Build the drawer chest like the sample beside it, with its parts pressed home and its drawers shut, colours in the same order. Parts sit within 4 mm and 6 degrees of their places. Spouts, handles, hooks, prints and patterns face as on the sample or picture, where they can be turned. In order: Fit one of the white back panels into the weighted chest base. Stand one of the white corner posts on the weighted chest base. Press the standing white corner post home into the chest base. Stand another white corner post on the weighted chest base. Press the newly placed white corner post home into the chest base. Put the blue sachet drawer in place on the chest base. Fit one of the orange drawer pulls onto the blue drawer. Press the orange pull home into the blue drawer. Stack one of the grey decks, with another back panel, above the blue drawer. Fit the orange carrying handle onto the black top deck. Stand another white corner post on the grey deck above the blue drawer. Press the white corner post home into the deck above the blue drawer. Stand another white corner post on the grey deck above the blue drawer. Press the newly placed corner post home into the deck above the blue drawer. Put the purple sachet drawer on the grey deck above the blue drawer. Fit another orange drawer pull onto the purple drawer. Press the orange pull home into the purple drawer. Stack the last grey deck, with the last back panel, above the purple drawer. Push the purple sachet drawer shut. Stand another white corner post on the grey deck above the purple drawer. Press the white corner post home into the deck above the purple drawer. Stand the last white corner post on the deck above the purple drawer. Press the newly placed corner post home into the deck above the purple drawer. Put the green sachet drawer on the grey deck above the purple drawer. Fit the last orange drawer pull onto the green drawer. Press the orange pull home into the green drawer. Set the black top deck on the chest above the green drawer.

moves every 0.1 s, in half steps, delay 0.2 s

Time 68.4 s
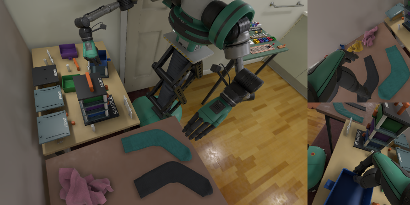C553 R449674439521596520522516404000t516538624i524550626m507551625r490543556l478541551e477616521 L564625322500600500580500560096t515512623i521394624m504394626r487393622l472396602e635630375

R497534500
R496542499
R497540500
R499536501
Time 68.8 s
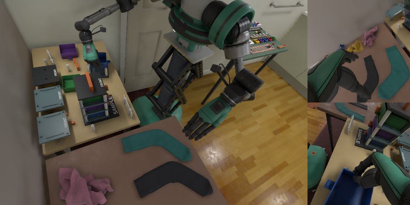C553 R449680439522595521522516404000t516538624i524550626m507551625r490543556l478541551e478619519 L564625322500600500580500560096t515512623i521394624m504394626r487393622l472396602e635630375

R500530500
R500524500
R500516500
R500512500
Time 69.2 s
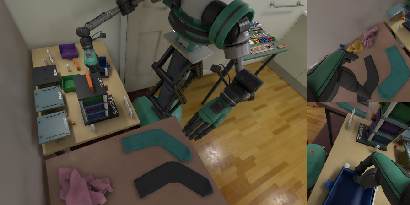C553 R449688439522595521522516404000t516538624i524550626m507551625r490543556l478541551e479621517 L564625322500600500580500560096t515512623i521394624m504394626r487393622l472396602e635630375

hold
hold
hold
R500500500t501509497i498496498m499496498
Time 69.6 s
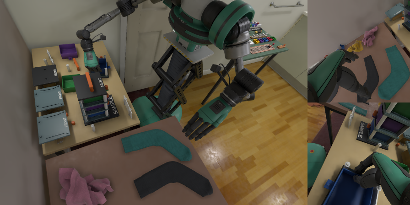C553 R449690439521596521522516404000t516538624i524550626m507551625r490543556l478541551e479621517 L564625322500600500580500560096t515512623i521394624m504394626r487393622l472396602e635630375

R500502500t501500500i500499500m500499500
Rt500499500i500501500m500501500
Rt500499500i500501500m500502500
Rt500499500i501505501m500502500
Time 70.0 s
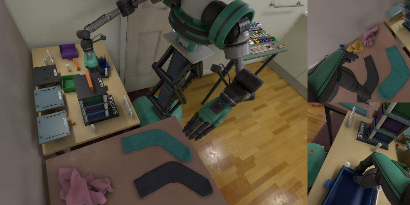C553 R449690439521596520522516404000t516536625i525551626m507552626r490543556l478541551e479621517 L564625322500600500580500560096t515512623i521394624m504394626r487393622l472396602e635630375

Rt500498499i501505500m500503499
Rt500493499i500510498m500510499r500498504l500500502
R500496500t500492500i500513500l500499503
R500486500t499496500i500513500r500498507l501498506
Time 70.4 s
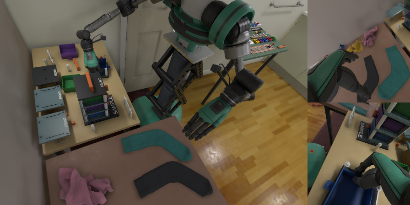C553 R449690439521596521522516404004t516534624i524552626m507555625r490543556l478541551e479621517 L564625322500600500580500560096t515512623i521394624m504394626r487393622l472396602e635630375

R500476500t499501500i500506500m499502501l500499504
R500470500r500499504l500500503
R500472500t500502500l500500502
R500482500r500500502
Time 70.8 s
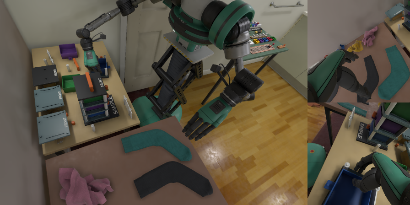C553 R449687439521596521522516404020t515529624i524564626m507563625r490540563l478540556e479620518 L564625322500600500580500560096t515512623i521394624m504394626r487393622l472396602e635630375

Rl500500502
Rr500500502
Rl500500501
Rl501499501
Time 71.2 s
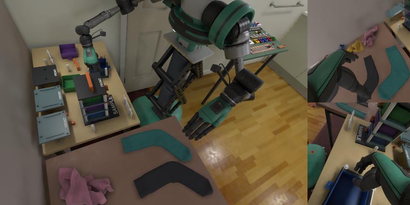C553 R449684439521596521522516404018t515530624i524564625m506563626r490540565l478540559e478620519 L564625322500600500580500560096t515512623i521394624m504394626r487393622l472396602e635630375

Re507512496
Re518530490
R500500500e527540484
Re530542479
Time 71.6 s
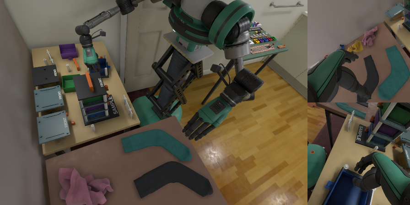C553 R449684439521596521522516404018t515530624i524564625m506563626r490540566l479539560e480623518 L564625322500600500580500560096t515512623i521394624m504394626r487393622l472396602e635630375

Re531540475
Re532538470
Re534536466
R500500500501500501500e534534463
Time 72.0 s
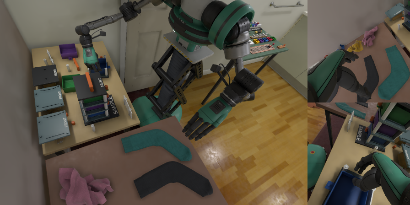C553 R449684439522596520522515404018t515530624i524564625m506563626r490540566l479539560e487631512 L564625322500600500580500560096t515512623i521394624m504394626r487393622l472396602e635630375

Re534530460
R500498500e530524462
R500498500e518512476
hold
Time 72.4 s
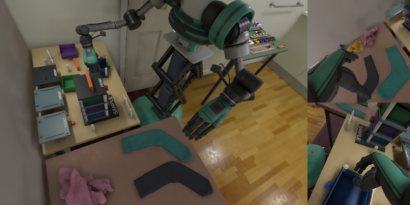C553 R449684439522596520522516404018t515530624i524564625m506563626r490540566l479539560e494638504 L564625322500600500580500560096t515512623i521394624m504394626r487393622l472396602e635630375

hold
hold
R497482508t500495500i500505500m500505500
R492468520497502503500t500489500i500511500m500511500
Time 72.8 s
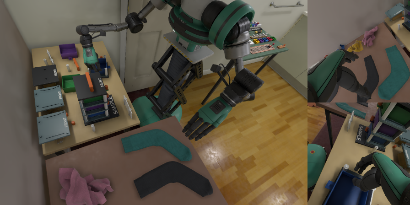C553 R449684439521596521522516404018t515530624i524564625m506563626r490540566l479539560e495638503 L564625322500600500580500560096t515512623i521394624m504394626r487393622l472396602e635630375

R483470548493506507500t500487500i500512500m500513500
R479484581489510511500t500491500
R486496602483512517500
R499504612482514521500
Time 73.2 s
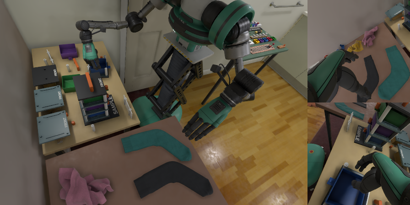C553 R446679446518597517519513403041t515519624i524575625m506575626r490540566l479539560e497639512 L564625322500600500580500560096t515512623i521394624m504394626r487393622l472396602e635630375

R503504613484514518500
R499504609487512516500e564508569
R493518589492510511500
R494534565496506507500
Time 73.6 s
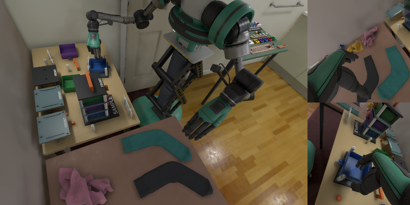C553 R445679469506600503507503400045t515517624i524577625m506577626r490540566l479539560e511643531 L564625323500600500580500560096t515512623i521394624m504394626r487393622l472396602e635630375

R496542535
R497542511
R500528500500500500500
hold
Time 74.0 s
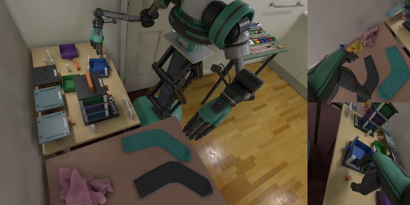C553 R444687481501600499503499400045t515517624i524577625m506577626r490540566l479539560e516643535 L564625322500600500580500560096t515512623i521394624m504394626r487393622l472396602e635630375

hold
hold
R501510499t500507500i500495500m500494500
R501520499t500512500i500489500m500488500
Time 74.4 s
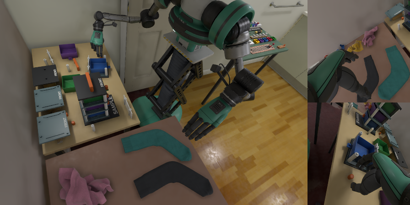C553 R444689481501600499503499400045t515517624i524577625m506577626r490540566l479539560e516643535 L564625322500600500580500560096t515512623i521394624m504394626r487393622l472396602e635630375

R500528500t500513500i500489500m500487500
R500530500t500511500i500488500m500487499
R500528500t500509500i500490500m500494499
R500522500t500503500i500495500m500495500
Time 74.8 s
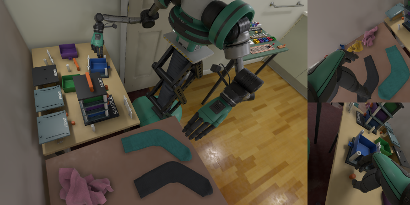C553 R444694481501600499503499400021t515529624i524566625m506565626r490540566l479539560e516644534 L564625322500600500580500560096t515512623i521394624m504394626r487393622l472396602e635630375

R500512500t500499500i500499500m500499500
R501508501t501505498i499498499m500497499r500500499l500500499
Rt501512496i499495498m500495498r500500497l500500497
R500502500m500496498l501500497
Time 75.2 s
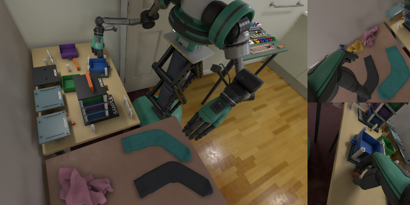C553 R444697481501600499503499400012t515533625i524559625m506559625r490540566l479539560e517644533 L564625322500600500580500560096t515512623i521394624m504394626r487393622l472396602e635630375

Ri499495498m500496498r500500497
Rm499495498r500500497l501500497
Rt501511496r500500497
Rr500500497l500500498
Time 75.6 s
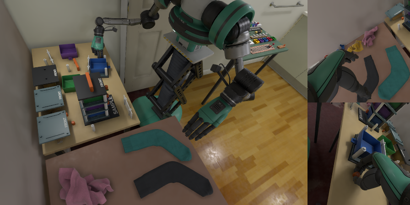C553 R444698481501600499503499400009t515535624i524558625m507559625r491540563l480539557e517644533 L564625322500600500580500560096t515512623i521394624m504394626r487393622l472396602e635630375

Rr500500497l500500498
Ri499494498l500500498
Rt501511497r499501498l500501498
hold
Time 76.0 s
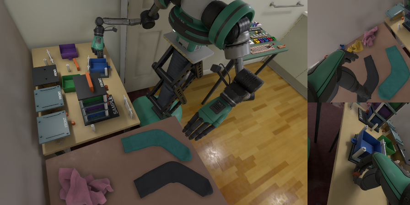C553 R444698481501600499503499400008t515535623i524559625m506558625r491539559l479539554e517644533 L564625322500600500580500560096t515512623i521394624m504394626r487393622l472396602e635630375

R500496500t501512496m500494497r500501498
R500480500t501513496i499493498r500501499l500501499
R500458500
R501434499
